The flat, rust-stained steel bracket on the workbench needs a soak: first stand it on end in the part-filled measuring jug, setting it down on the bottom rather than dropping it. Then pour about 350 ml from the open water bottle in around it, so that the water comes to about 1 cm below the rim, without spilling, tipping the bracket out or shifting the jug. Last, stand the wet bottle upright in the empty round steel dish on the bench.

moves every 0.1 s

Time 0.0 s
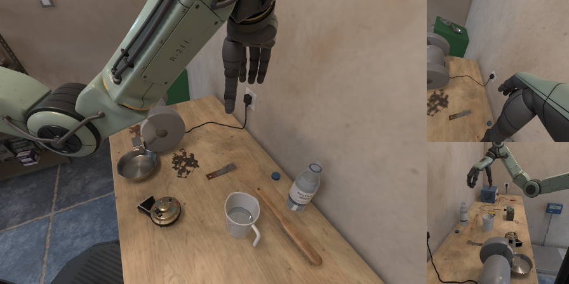C543 R513550346500600500536500593115t519487648i527625649m505626650r484626645e441547315

hold
Rm500498500
Ri497500500m500477498r500488501
Ri495500500m501448482r500451492
Ri493500499m502436455r502430465
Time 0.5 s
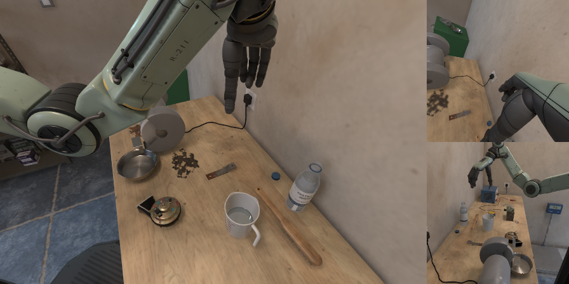C543 R513550346500600500536500593098t519487648i523624649m506585640r483592643e441547315

Rm502454450r503441438
Rm502480465r504473445
Rr501494470
Rm500498492r500500491
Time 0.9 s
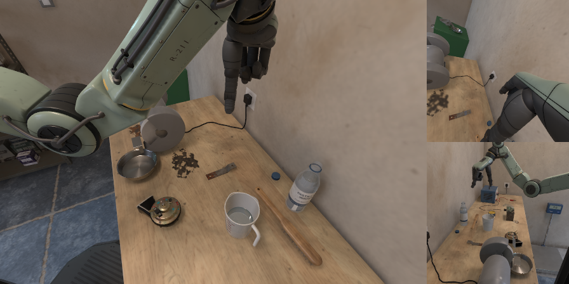C543 R513550346500600500536500593080t520487647i520621650m508553595r487548581e441547315

Ri500501500m500500494
R498505501500503500500t500503501i500497500
R497513503501507500500t500507501i500494500
R495520504501511500500t500510501i500491500
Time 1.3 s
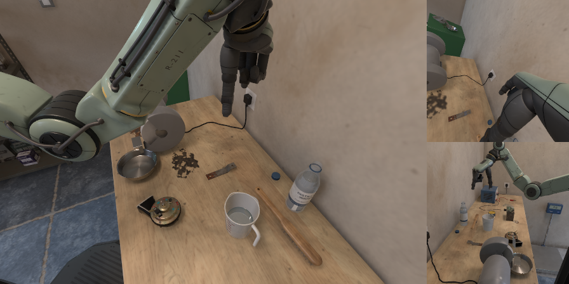C543 R512554347500600501542499591073t520492649i520616650m508553590r487549580e439550316

R494524504501515500500t500511500i500490500
R493526505501517500500t500510500i500490500
R494525505501518500500t500510500i500489498
R494524505501518500500t500510500i500489492
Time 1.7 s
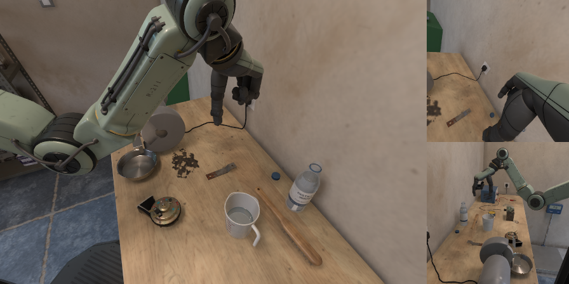C543 R510565349500600503565498576052t520505649i520601649m508553590r487549580e431563318

R494523504501518500500t500510495i501490486
R495522504501519500500t501511488i502491483
R495521504502518500500t501510484i502492488
R495520504502518500500t501507487i501496495
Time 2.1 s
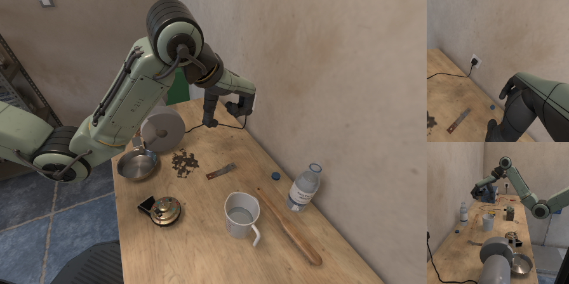C543 R507574351501600505584496555032t521520635i522588631m508553590r487549580e421574321

R495520503501518500500t501505491i500496499
R495520504501518500500t501505495i500497500
R495519504501518500500
R495519504501518500500t500503499
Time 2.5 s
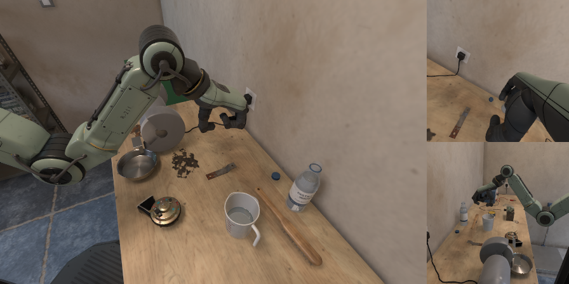C543 R505583353502600507596496529025t522525629i522585630m508553590r487549580e413582324

R495519503501518500500t500502500
R495519503501518500500t500501500
R496518504501518500500t500502499i500497499m500500498r500500498
R496519504501518500500t500501500i500499500m500500499r500499500
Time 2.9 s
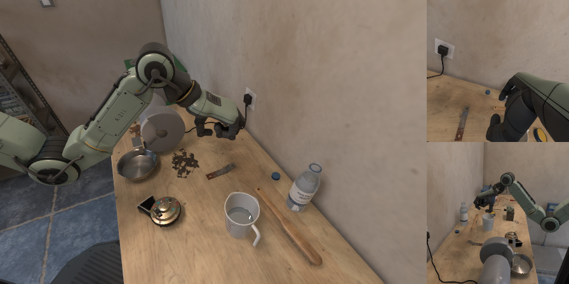C543 R504591355504600508600496501022t522527628i523584630m508553589r487549579e405587328

R495519504501519500500i500501500
R495519503501519500500m500500501r500500501
R495519504501518500500i500501500
R495519504501518500500
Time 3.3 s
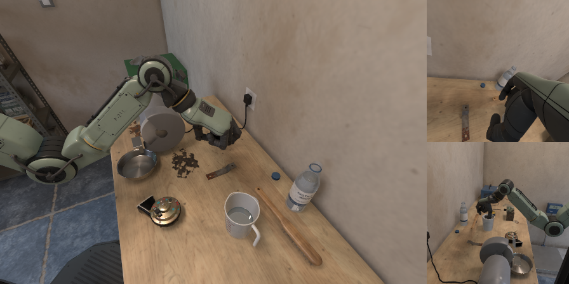C543 R502600356507599509596496472022t522527629i522585630m508553589r487548580e399590331

R496519503500518500500
R496520504501518501500
R495521504501518501500
R495521503501518500500
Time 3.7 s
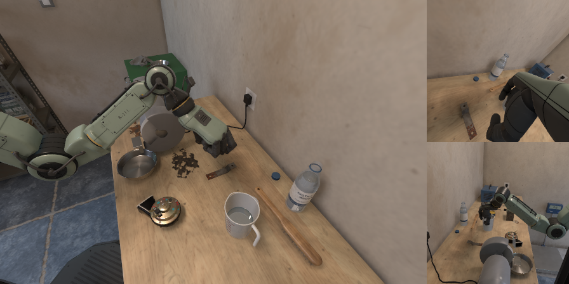C543 R500609358508599508584498446022t522527629i522585630m508553590r487548580e396591334

R495521504501518500500
R495521504501518500500
R496522504501518500500
R495525505501519500500
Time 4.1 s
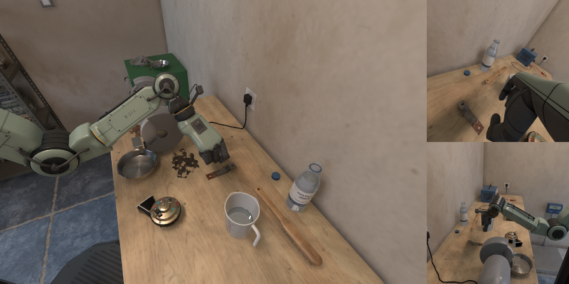C543 R498619359511599508566499425022t522527629i522585630m508553590r487548580e395590338

R495526505501519500500
R495527504501517500500
R495529504502516500500
R496530504501512500500
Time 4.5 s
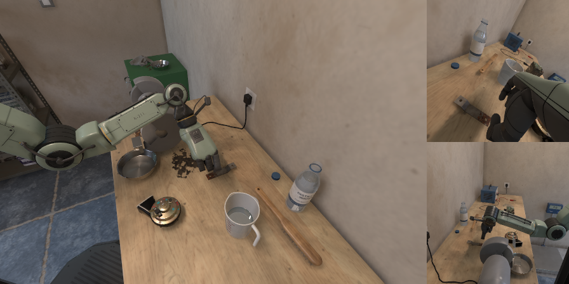C543 R496632361513599507544500410022t522527629i522585630m508553590r487548580e397589341

R496529503
R497520502
hold
R500501500501500500500
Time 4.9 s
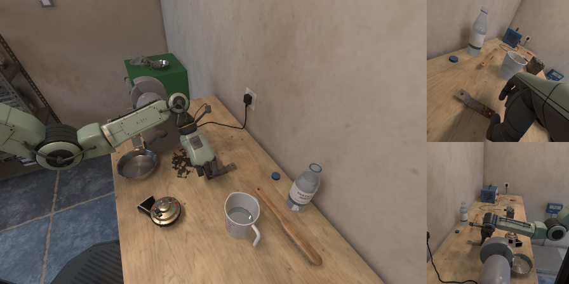C543 R495639362513599506542500409022t522527629i522585630m508553590r487548580e396589342

hold
hold
R500505499
R500513499
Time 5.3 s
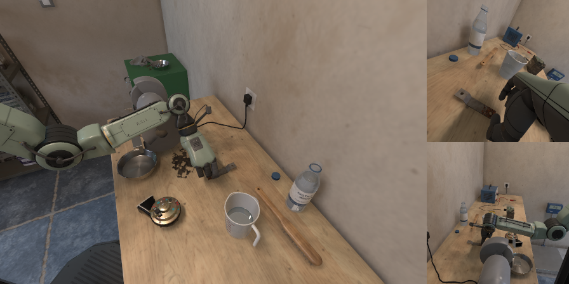C543 R495641362513599507542501409022t522527629i522585630m508553590r487548580e396589341

R500518499
R500520499
R500519499
R500515499
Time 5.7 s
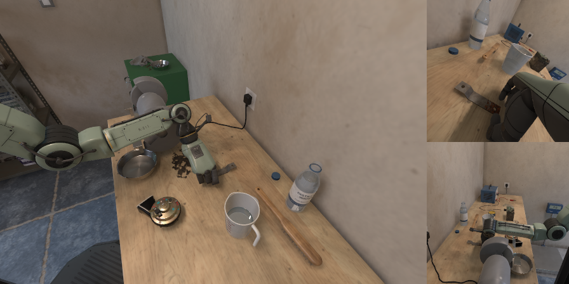C543 R495649361513599507542501409022t522527629i522585630m508553590r487548580e396589341

R500509500500500500500
hold
hold
Rt500502500i500498500
Rt500505500i500495500
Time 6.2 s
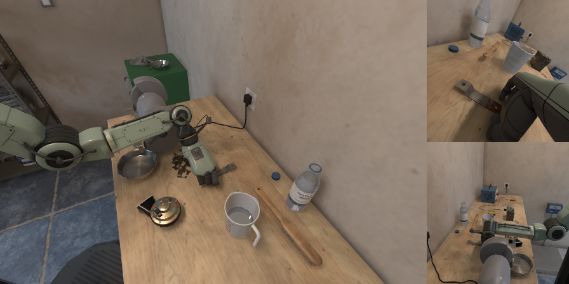C543 R495651361513599507542501409022t522528629i523585630m508553590r487548580e396589341

hold
Ri500495500
Rt500502500i500495500
Ri500495500
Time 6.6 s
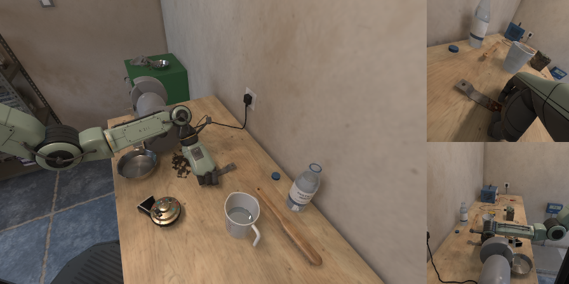C543 R495651361513599507542501409014t522533629i523579630m508553590r487548580e396589341

Rt500502500i500495500
Rt500503500i500495500
Rt500504500i500495500
Rt500499500i500499500
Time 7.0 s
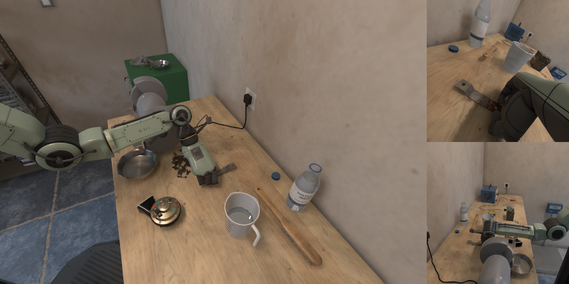C543 R495651361513599507542501409010t522535629i524574631m508553590r487548580e396589341

Rt500501498i500498498m500500499r500500499
Rt501503498i501496498m500500496r500500496
Ri501497498
Ri501496499m500500496r500500496
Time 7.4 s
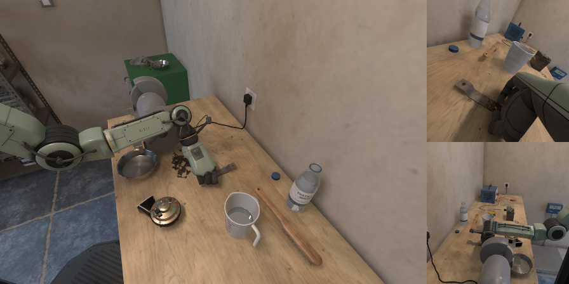C543 R495651361513599507542501409009t523535629i524574631m508553586r487548576e396589341

Rm500500496r500500497
Ri500495498m500500496r500500497
Rm500500496r500500497
R500500500t500504498i501494497m500500496r500501497
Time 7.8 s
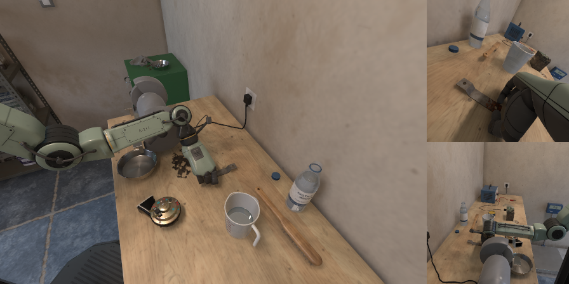C543 R495651361513599507542501409009t523535629i524574631m508553581r487549572e396589341

R500496500t500507497i502492496r500501497
R501492500i502491496m500501497r500501497
R501489500t500509497i502490496m500501497r500501498
R501488500r500501498
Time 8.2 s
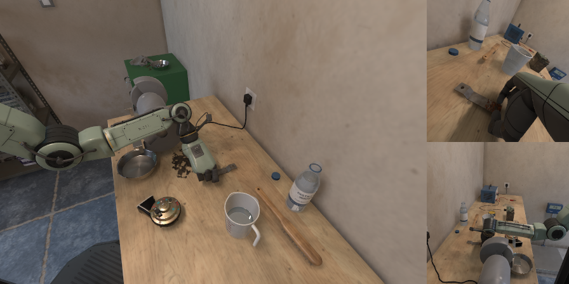C543 R495647361513599507542501409010t523535629i525574631m508554577r487550569e396589341

R501486500
R502483500499500501500t500509496r500501499
R503481500498500504500
R505479500497500506500
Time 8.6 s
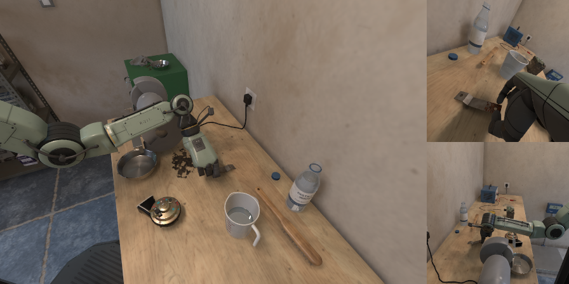C543 R496640361509599505542501409006t522537629i525571630m508554576r487551568e398587342

R507477500495500508500
R508477498494500510500t501505499i500496499
R510477497493500511500i500497500
R511478495493500512500t499497503i499501504m500499513r500497512
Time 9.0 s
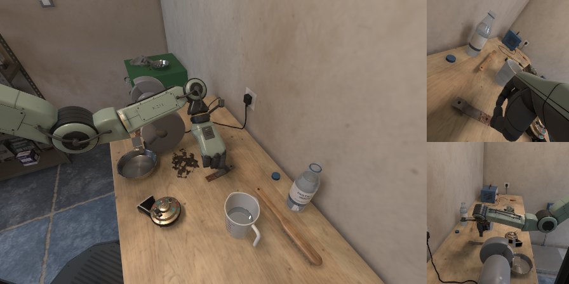C543 R500630360494600495542499409000t523545626i526563628m508554576r487551568e409578347

R509484495495500509500t499499502i499499503
R504493497t499503502
Ri500498500
Rt500505500m500500501
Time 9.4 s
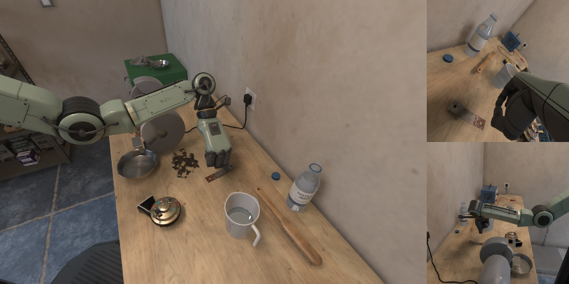C543 R501627358488599493542498409000t522546629i525563631m508553589r487548580e415572349

R498501500t500498500i499505500
R496507500501499498500t500494500i499509500
R494512500503499495500t500491500i498511500
R492512499504498492500t500489501i498511500
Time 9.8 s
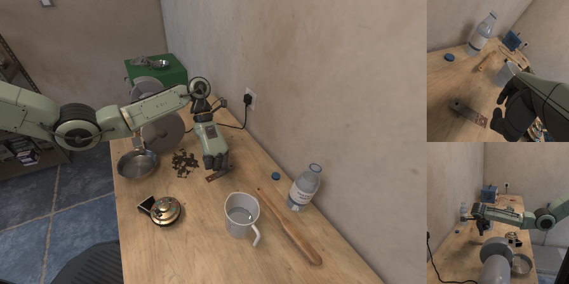C543 R499630358493600495543499410004t522540629i524573631m508553589r487548580e411576347

R492511499504498491500t500489501i499511500
R493510499505498491500t500489501i499510500
R494510499505497490500
R494510498505497490500t500496499
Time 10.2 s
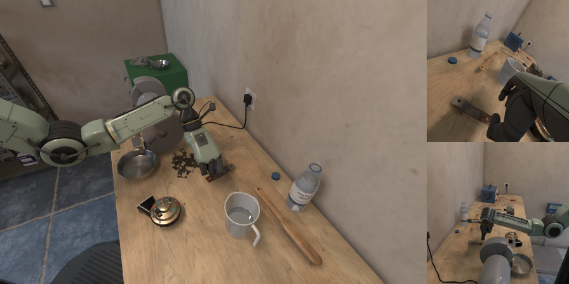C543 R497635358508600502547498412021t522528630i523584631m508553589r487548580e400586342

R494510499505498490500
R495510499505498490500
R495511499505498491500
R495514499505498491500
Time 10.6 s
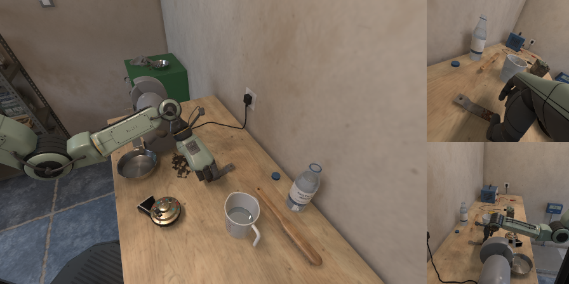C543 R495639358522597510549498413022t522527629i523585631m508553589r487548580e390593337

R497516499504498492500
R499517499502498495500
R500517500
R500516500
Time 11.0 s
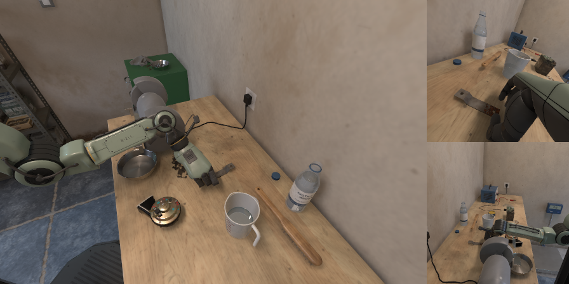C543 R495647358528595514551497414022t522527629i523585631m508553589r487548580e384596334

R500514500
R499511500
R499507500
hold
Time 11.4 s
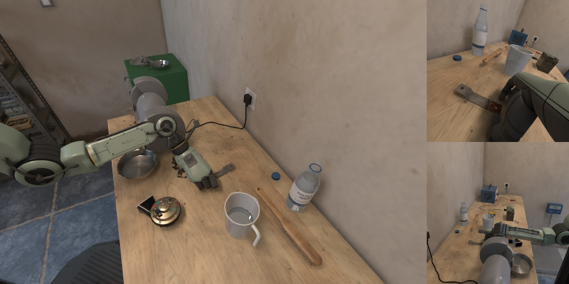C543 R495651358528595513551497414022t522527629i523585631m508553589r487548580e384596334

R500501499
Rt500501500i500498500
R500500500t500505500i500495500
Ri500495500
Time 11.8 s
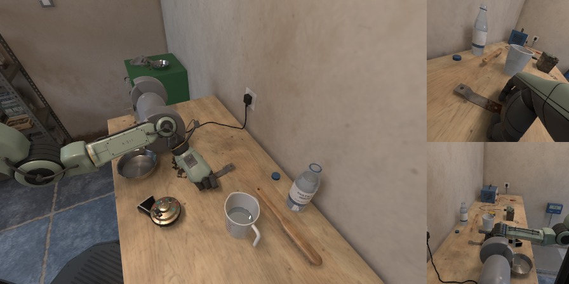C543 R495651358528595513551497414018t522530629i523582631m508553589r487548580e384596334

Ri501495500
Rt500502500i501495500
Rt500502500i501495500
Rt500502500i500495500
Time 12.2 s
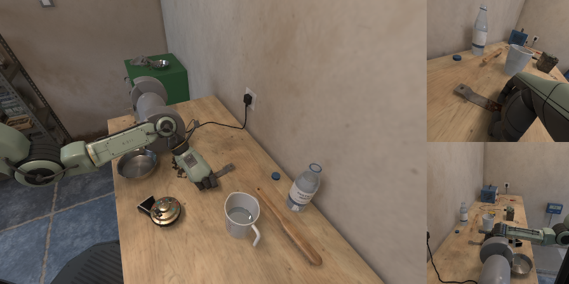C543 R495651358528595513551497414011t522533629i524576631m508553589r487548580e384596334

Rt500503500i500495500
Rt500504500i500495500
Rt500500499i500498499
Rt501503498i501496497m500500497r500501497
Rm500500496r500500496
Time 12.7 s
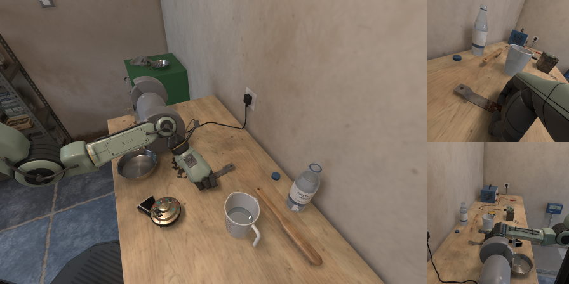C543 R495651358528595513551497414010t522534629i524574631m508553589r487548579e384596334

Rt500505499i501495498
Rm500500496r500500497
Rm500500496r500500497
Rt500504498m500500496r500500497
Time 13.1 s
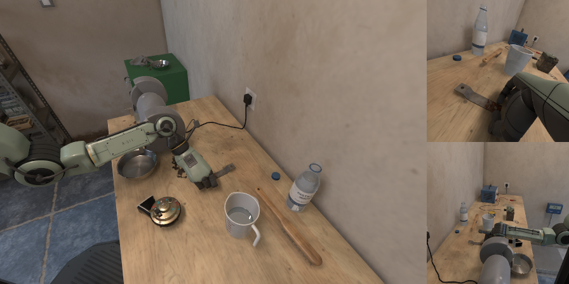C543 R495651358528595514551497414009t523535629i524574631m508553583r487549574e384596334

Rm500500496r500501497
Ri501494497m500500497r500501497
R500498500t500507497i501492496m500501497
R501494501t500508496i502490495m500501497r500501497
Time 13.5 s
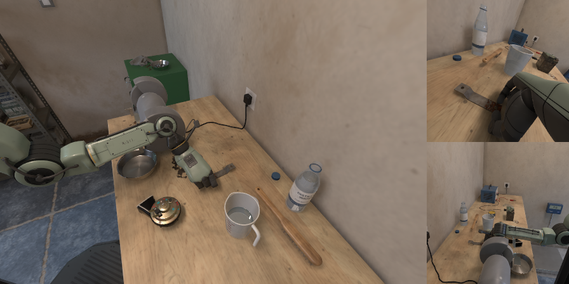C543 R495651358527595513551497414009t523535629i524574632m508553579r487549571e384596334

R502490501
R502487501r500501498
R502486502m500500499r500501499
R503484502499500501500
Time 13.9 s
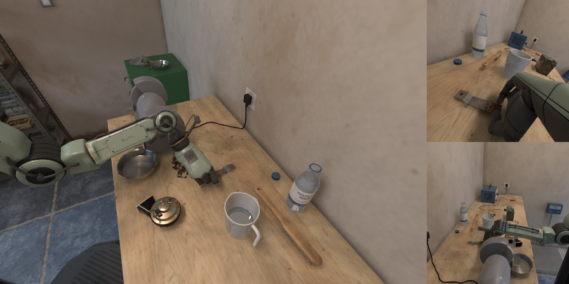C543 R496646359528595513551497414010t522535629i524574632m508554577r487551568e385596334

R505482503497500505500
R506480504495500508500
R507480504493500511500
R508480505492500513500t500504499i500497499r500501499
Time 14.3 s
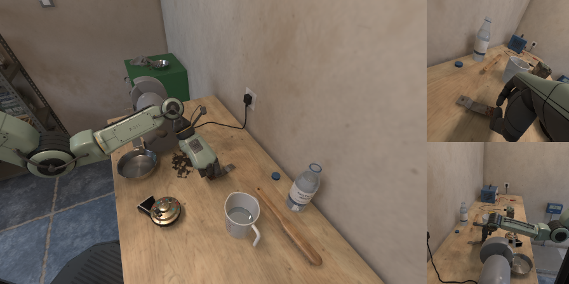C543 R498637360517598507551497414000t523542626i526565627m508554576r487551568e393591339

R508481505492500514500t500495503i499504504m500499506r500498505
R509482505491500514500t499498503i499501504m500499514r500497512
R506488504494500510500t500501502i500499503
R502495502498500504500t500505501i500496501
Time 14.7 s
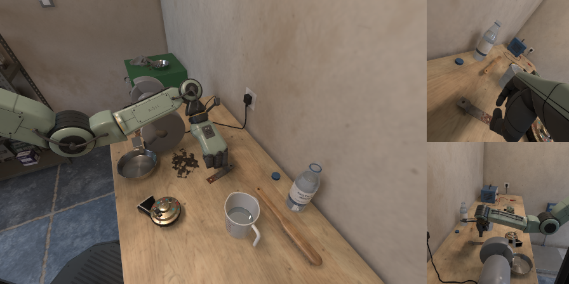C543 R500630361498600495552497415000t522541628i525566631m508552588r487548578e407580346

Rt500506500
Rt500505500
R498502499t500498500i499507499
R496507497501499499500t500493500i499510499
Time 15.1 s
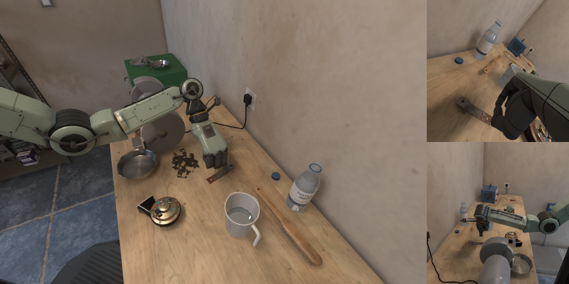C543 R500630361497600495552497415000t522546629i525565631m508553590r487548580e407580346

R495510495502499497500t500489501i499513500
R494511493503499496500t500489500i499512500
R494511493503498495500t500490499i498511500
R494512494504497494500t500491500i499508500
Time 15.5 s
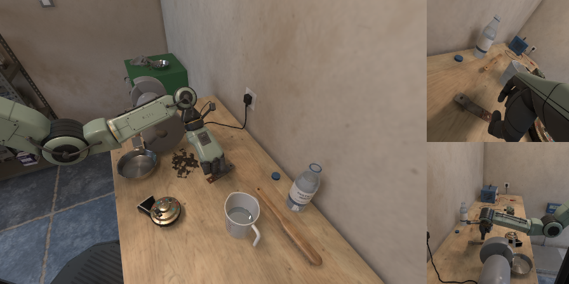C543 R498635359503600499554498416014t522533629i523580630m508553590r487548580e400586342

R494512495504497493500
R495512495504498493500i500502500
R496512496504498494500
R497513498504498495500
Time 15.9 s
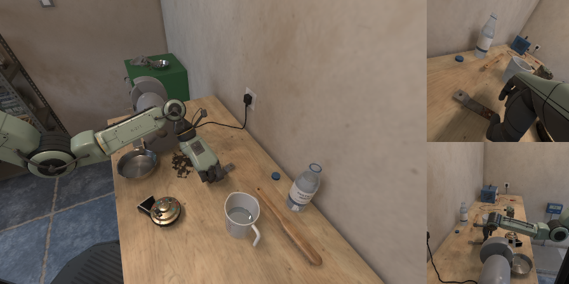C543 R496640357513599506557497418022t522527629i523585631m508553590r487548580e392592337

R498513499
R499513499501499498500
R500514500
R500514500
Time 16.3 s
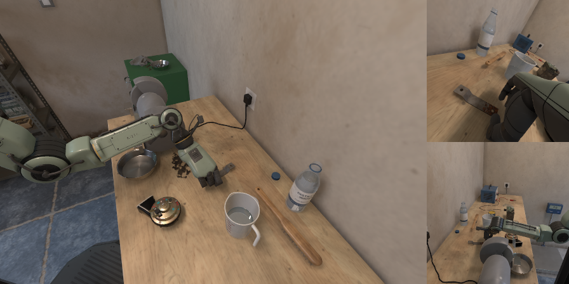C543 R496647357516598508558497419022t522527629i523585631m508553590r487548580e389594335

R500511500
R500509500
R500506500
hold
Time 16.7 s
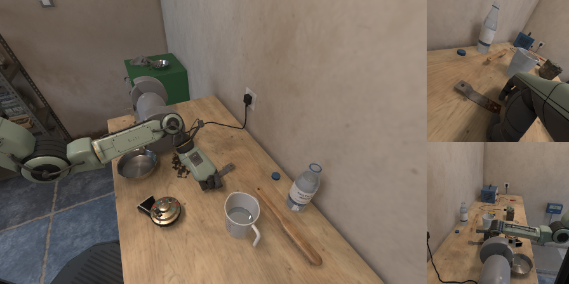C543 R496651357516598508558497419022t522527629i523585631m508553590r487548580e389594335

hold
R500500500t500502500i500498500
Rt500505500i500495500
hold
Ri501495500
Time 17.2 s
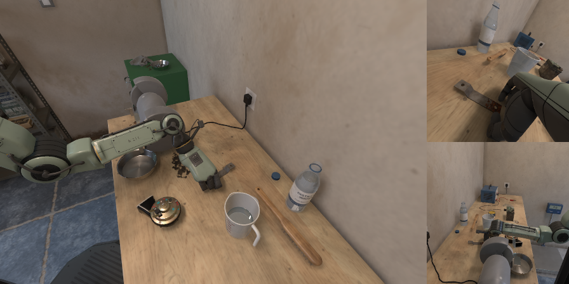C543 R496651357516598508558497419016t522531629i523581631m508553590r487548580e389594335

Rt500502500i501495500
Ri501495500
Rt500502500i500495500
Rt500503499i500495500
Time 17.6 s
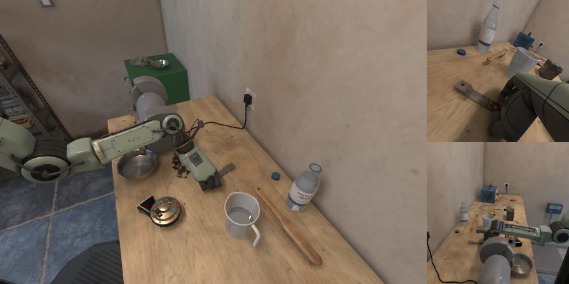C543 R496651357516598508558497419011t522533629i524575631m508553590r487548580e389594335

Rt500504499i500495500
Rt500500499i500499499
Rt500502498i500497498m500500498r500500498
Rt501503498i501497498m500499496r500500496
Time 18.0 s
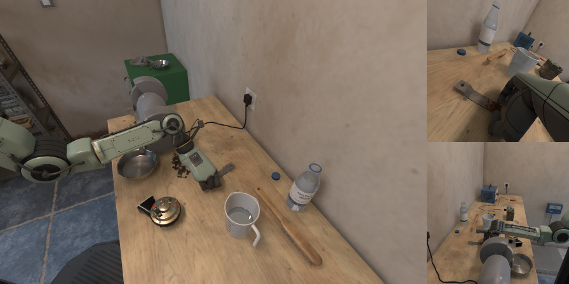C543 R496651357516598508558497419010t522534629i524574631m508553589r487549579e389594335

Rt500504498i501496498
Rt500504499m500500496r500500496
Rt500503499m500500496r500500497
Rm500500496r500500497
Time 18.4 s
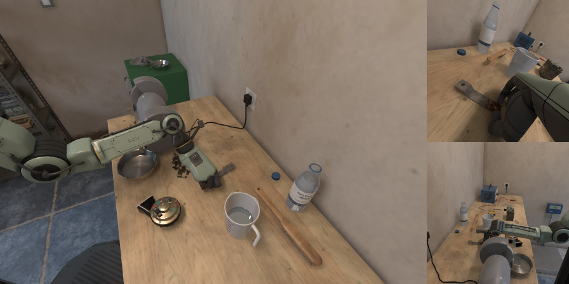C543 R496651357516598508558497419009t523535629i524574631m508552583r487549574e389594335

Rm500500496r500501497
hold
R500498500m500500497r500501497
R500496500
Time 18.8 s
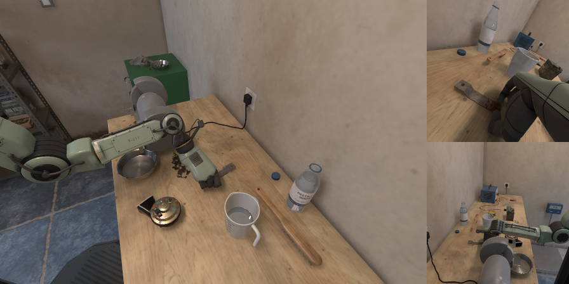C543 R496650357516598508558497419009t523535629i524574631m508552580r487550570e389594335

R500494500m500501498r500501498
R500492501
R501491501
R501491501
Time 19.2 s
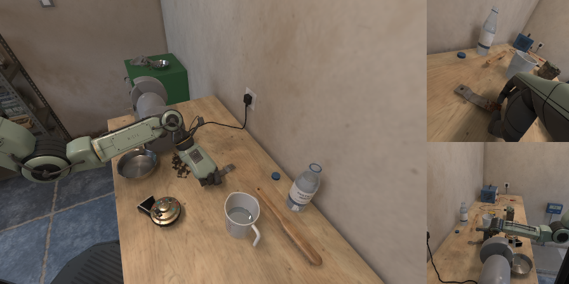C543 R496647357516598508558497419010t523535629i524574631m508553578r487551569e389594335

R501491501
R502491501
R502491501
R502492501
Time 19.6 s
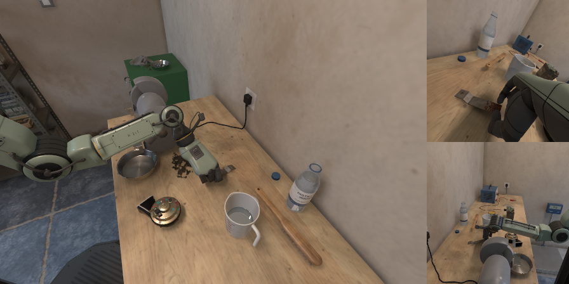C543 R497643357516598508558497419010t523535629i524574631m508553578r487551569e390594336

R501495501
hold
hold
R502496501498500503500
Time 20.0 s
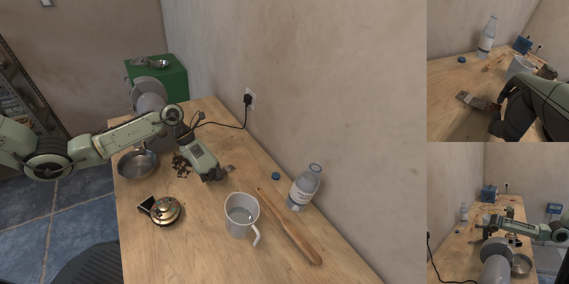C543 R497642358515599508558497419010t523535629i524574631m508553578r487551569e390593336

R503492503496500505500
R505489504496500506500
R505489504495500507500
R506488504494500508500
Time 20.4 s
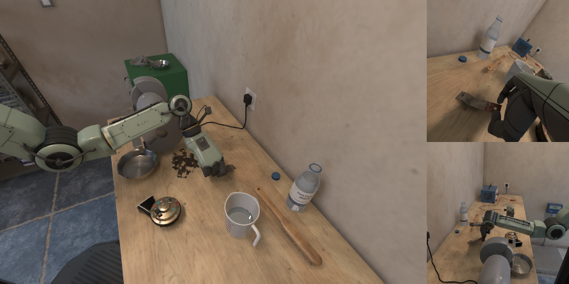C543 R499637359506600500558497419010t523535629i524574631m508553578r487551569e397589340

R506487504494500509500
R506487505494500508500
R507487506494500508500
R507488505494500508500t500502499i500497500
